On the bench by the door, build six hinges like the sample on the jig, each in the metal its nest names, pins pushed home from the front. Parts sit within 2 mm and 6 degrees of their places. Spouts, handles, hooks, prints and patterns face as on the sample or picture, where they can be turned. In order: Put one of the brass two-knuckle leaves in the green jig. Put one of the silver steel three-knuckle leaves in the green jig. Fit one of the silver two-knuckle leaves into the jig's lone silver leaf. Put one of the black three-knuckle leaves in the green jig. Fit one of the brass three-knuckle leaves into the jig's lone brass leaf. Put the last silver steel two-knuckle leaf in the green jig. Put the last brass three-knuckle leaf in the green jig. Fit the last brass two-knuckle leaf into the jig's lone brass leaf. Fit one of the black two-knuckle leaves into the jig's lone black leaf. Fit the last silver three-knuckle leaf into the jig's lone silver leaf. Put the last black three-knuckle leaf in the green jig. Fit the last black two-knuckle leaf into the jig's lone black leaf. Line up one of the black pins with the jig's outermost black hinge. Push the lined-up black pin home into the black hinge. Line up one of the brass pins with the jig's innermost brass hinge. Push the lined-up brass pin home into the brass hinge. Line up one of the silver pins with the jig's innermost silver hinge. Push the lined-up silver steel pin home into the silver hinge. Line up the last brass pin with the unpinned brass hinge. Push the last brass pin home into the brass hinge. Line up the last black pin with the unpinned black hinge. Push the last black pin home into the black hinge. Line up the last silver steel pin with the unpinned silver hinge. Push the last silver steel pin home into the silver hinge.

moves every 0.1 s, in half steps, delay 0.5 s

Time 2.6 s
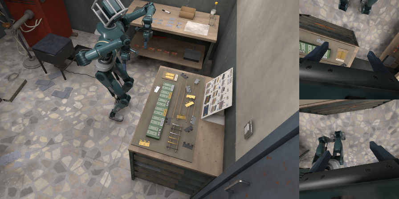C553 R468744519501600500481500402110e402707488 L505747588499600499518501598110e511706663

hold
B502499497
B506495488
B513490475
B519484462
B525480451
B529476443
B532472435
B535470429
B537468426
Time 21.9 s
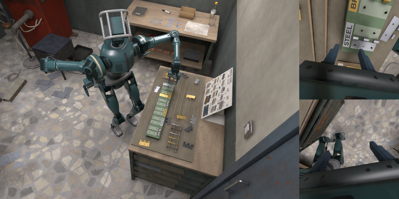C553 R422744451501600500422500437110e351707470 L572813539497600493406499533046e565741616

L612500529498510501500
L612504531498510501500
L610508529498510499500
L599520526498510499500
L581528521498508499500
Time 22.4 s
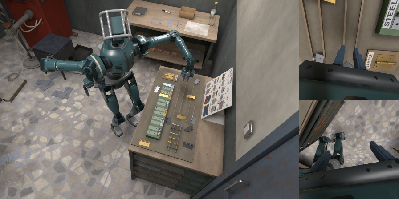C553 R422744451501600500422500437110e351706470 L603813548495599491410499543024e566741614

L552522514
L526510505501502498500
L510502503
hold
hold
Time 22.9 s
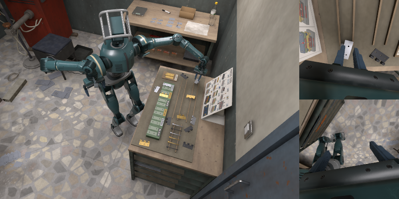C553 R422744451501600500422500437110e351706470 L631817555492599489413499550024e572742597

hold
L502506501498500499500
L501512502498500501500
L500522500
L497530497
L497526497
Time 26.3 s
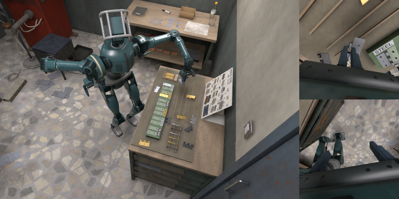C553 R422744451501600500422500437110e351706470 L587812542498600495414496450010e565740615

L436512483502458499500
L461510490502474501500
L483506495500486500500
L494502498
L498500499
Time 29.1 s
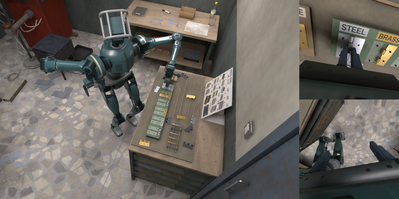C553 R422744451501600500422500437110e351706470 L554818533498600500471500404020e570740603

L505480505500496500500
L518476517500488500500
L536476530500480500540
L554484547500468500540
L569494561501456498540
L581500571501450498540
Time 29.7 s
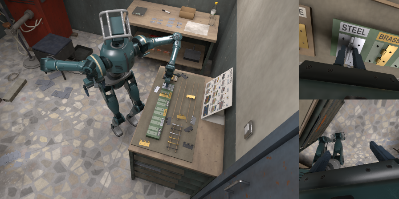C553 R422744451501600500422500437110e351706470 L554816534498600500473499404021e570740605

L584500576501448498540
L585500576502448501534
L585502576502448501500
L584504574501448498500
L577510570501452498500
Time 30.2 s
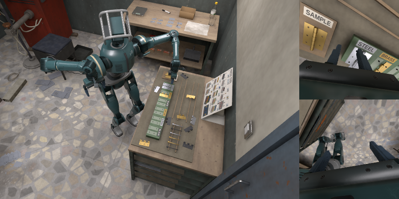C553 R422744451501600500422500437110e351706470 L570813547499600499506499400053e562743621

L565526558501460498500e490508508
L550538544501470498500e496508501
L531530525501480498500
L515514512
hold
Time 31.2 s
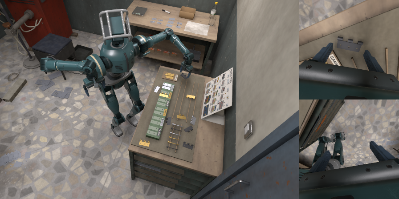C553 R422744451501600500422500437110e351706470 L600820574500600499565500424087e554747631

L501512498501498498500
L501522498
L500530500
L499526502
L500516500
hold
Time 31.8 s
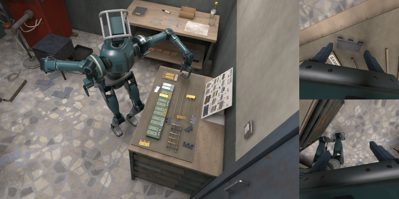C553 R422744451501600500422500437110e351706470 L600821574500600499565499424087e554747631

L500502500
L500500500500500500473
hold
L500500500
hold
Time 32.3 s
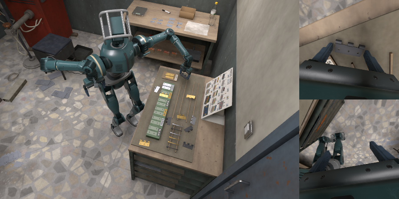C553 R422744451501600500422500437110e351706470 L600826574500600499565499424087e556747630

hold
hold
hold
hold
L498490499500502500500
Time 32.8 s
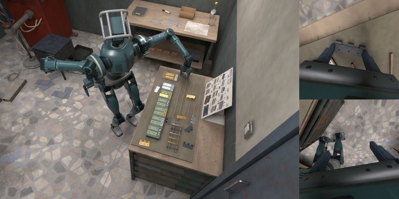C553 R422744451501600500422500437110e351706470 L600826574500600499565499424075e556747630

L497476495500504500500
L488454482500514500500
L478440467500530500500
L461450444500550500500
L448472424502566501500
L438490413502578501500
L433498408500584500500
L434500406498584501500
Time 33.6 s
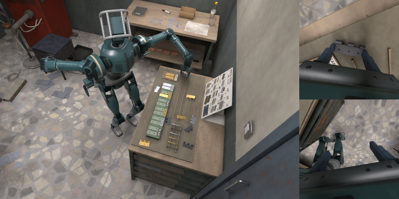C553 R422744451501600500422500437110e351706470 L598819572500600499559499419075e555747631

L432500404499584502500
L434500404500584500500e540480419
L432500406500586500500e536478410
L432500406500584500500e530480400
L434498406499584502500e524482395
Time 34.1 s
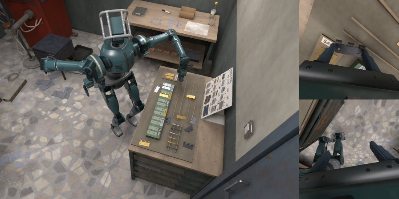C553 R422744451501600500422500437110e351706470 L583814550501600500495500400075e563743619

L436498407499584502500e516486392
L434500406500584500500e508488390
L433500408500582500500e498494388
L435498410499580502500e492496397
L446504424498568501500e486504410
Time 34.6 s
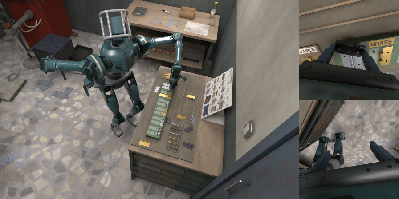C553 R422745451501600500422500437110e351706470 L564814524501600500424501435075e573738593

L458510439498554499500e487506432
L475510462498534499500e489506456
L488506482500516500500
L495502495
hold
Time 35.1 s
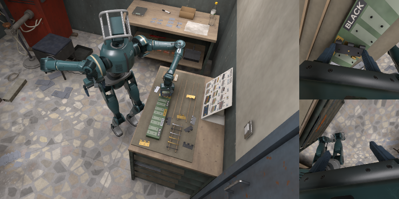C553 R422744451501600500422500437110e351706470 L546814499500600500400500506075e572736564

L502500501500500500500
hold
hold
L500502500
L502504501
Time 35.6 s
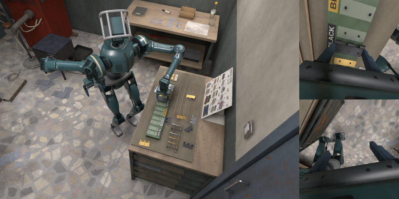C553 R422744451501600500422500437110e351706470 L541816492500600500404500529075e570737557

L502506501
L500506500
L500506500
L500508500
L500508500
L500506500500500500511
hold
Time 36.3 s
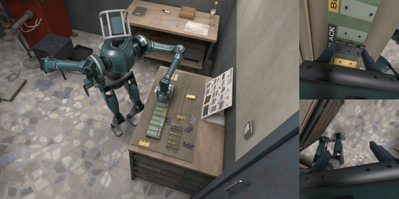C553 R422744451501600500422500437110e351706470 L541817492500600500404500528075e570738557

hold
hold
hold
hold
L504490501500496500500
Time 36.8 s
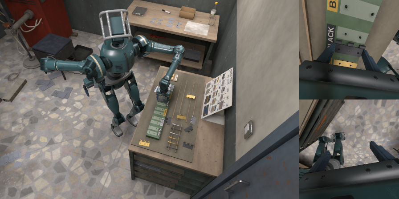C553 R422744451501600500422500437110e351706470 L541819492500600500404500528083e570739557

L512480503498490499500
L531474506499478498500
L553476512499464496460
L578484516497446495460
L598494520494434492460
L610500523492426492460e507498543
L611500525492424492462
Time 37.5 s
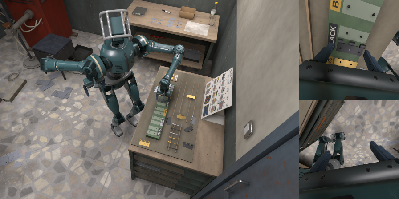C553 R422744451501600500422500437110e351706470 L543816493501600499403501523086e571737560

L611500525492424492500
L610502523489424493500
L610504523487424493500
L605508524487428493500
L586516518489442495500
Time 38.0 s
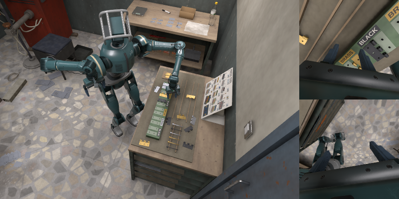C553 R422744451501600500422500437110e351706470 L568813498507600497406506466048e573736572

L565524513491456496500
L539518508495474497500e501506498
L518506503497488497500e499496498
L506498500498496499500
hold
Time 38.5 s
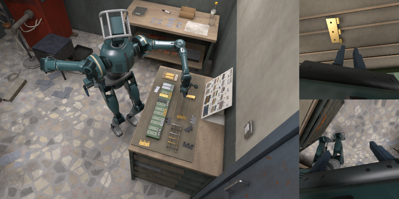C553 R422744451501600500422500437110e351706470 L597815504516599495450504413024e574739577

hold
hold
hold
hold
L500506500501500498500
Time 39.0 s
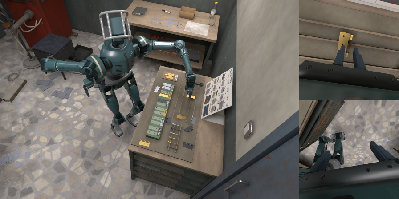C553 R422744451501600500422500437110e351707470 L605818505518598494467501406024e574740577

L501514498499500498500
L502524499
L504530499
L504524499
L502516499
hold
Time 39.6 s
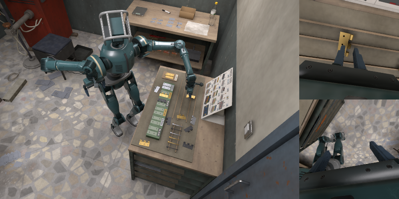C553 R422744451501600500422500437110e351707470 L605818505519598494467501406024e574740577

hold
L501500498500500500477
hold
L500500500
hold
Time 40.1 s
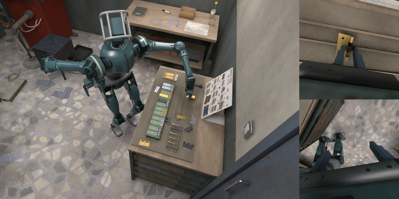C553 R422744451501600500422500437110e351707470 L606824505519598494466500406024e574743575

hold
hold
hold
hold
L498490501
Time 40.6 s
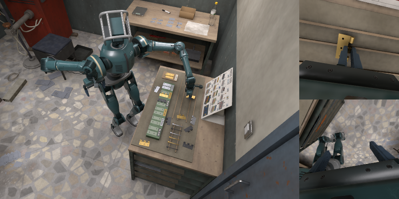C553 R422744451501600500422500437110e351707470 L606824505519598494466500406011e574743575

L491476502
L471456501501500502500
L445442504501500504500
L416452507502498509500
L392472511503496511500
L381490512503496511500e498486514
L377498511503496513500e498486506
L375502513505496514500
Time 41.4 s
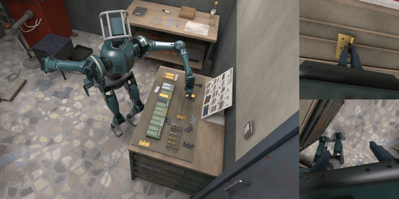C553 R422744451501600500422500437110e351707470 L601818505518598494466500406010e574739579

L377504511505496514500
L390508510503498511500
L409510507504498509500
L441510505502498507500
L468506502
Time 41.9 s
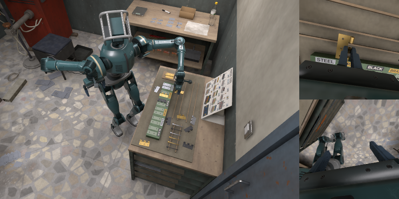C553 R422744451501600500422500437110e351707470 L571812508508600497470499405010e573736582

L487504501499500502500
hold
hold
hold
L502502501
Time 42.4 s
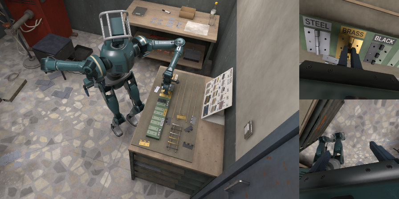C553 R422744451501600500422500437110e351707470 L548814511501600500472500404010e573736578

L502504501
L500504500
L500504500
L500506500
L500506500
hold
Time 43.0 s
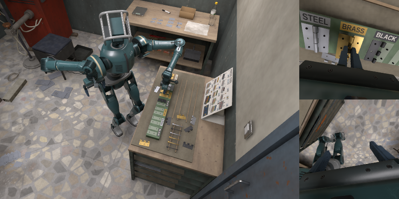C553 R422744451501600500422500437110e351707470 L547815511500600499472500404010e573737578

hold
hold
L500502500
L500506500
L500508500
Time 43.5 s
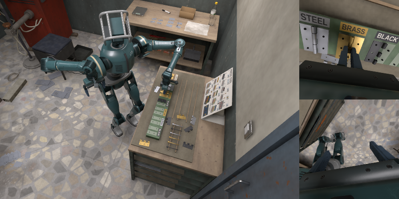C553 R422744451501600500422500437110e351707470 L547816511500600500472500404010e574737577

L500508500
L500506500
L500508500500500500511
hold
hold
hold
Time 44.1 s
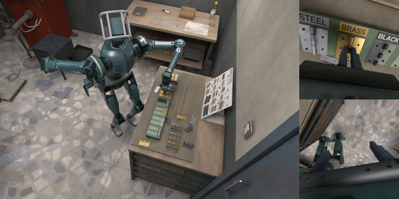C553 R422744451501600500422500437110e351707470 L547817511500600500472500404010e574738577

hold
hold
L497492505
L490482514500502500500
L475474531500508500500
L461474548500512500540e498484532
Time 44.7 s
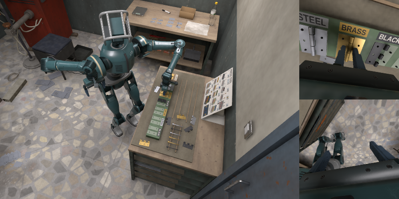C553 R422744451501600500422500437110e351707470 L547818511500600500472500404021e574738577

L451484562500516500540
L447498567502518501540
L457518555502514501540
L471534538499510502540
L484534521499504502538
L494524509
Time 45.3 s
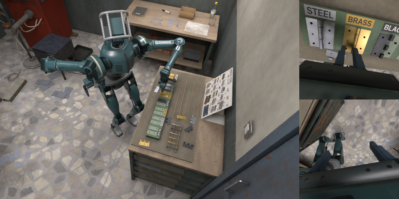C553 R422744451501600500422500437110e351707470 L540813519500600499465499406026e573736584

L498512501
hold
hold
hold
L500506500500502500500
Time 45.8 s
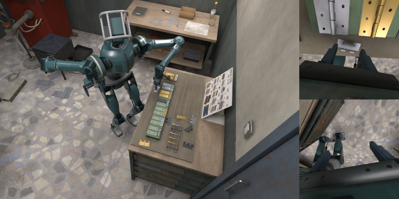C553 R422744451501600500422500437110e351707470 L532819530499600499457499410071e573740588

L500512500
L500522500
L500530500
L500526500501500498500e502506486
L500516500e501502488
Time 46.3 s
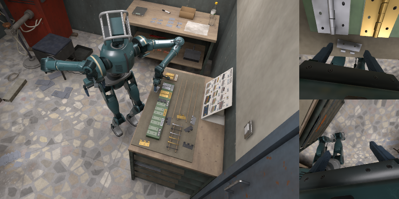C553 R422744451501600500422500437110e351707470 L532820530499600499456499410087e573740588

L501506498500500500500e500500494
hold
L500502500500500500474
hold
hold
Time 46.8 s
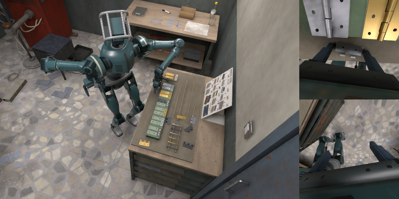C553 R422744451501600500422500437110e351707470 L532826530500600500456500410087e574742585

hold
hold
hold
hold
hold
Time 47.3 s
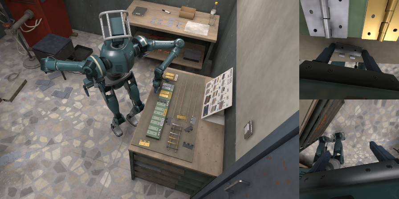C553 R422744451501600500422500437110e351707470 L532826530500600499456499410075e574742585

L500490500
L502478494502502501500
L498456477500510500500
L497442458500518500500
L495450431500530500500
L494472405500542500500
L492488388500550500500e485482391
L490496380500552500500
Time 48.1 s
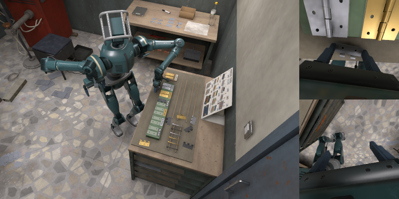C553 R422744451501600500422500437110e351707470 L532823529500600500455500411075e574740585

L491498378500552500500
L490500380500552500500
L493500378498554501500
L493500378498554501500
L493500378498554499500
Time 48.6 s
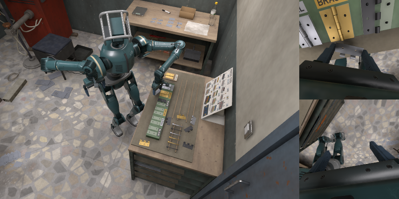C553 R422744451501600500422500437110e351707470 L530814505500600500426500433075e571735560

L492500380498554499500
L492500380498552499500
L495502385500550500500
L497508402500544500500
L497512425498534499500
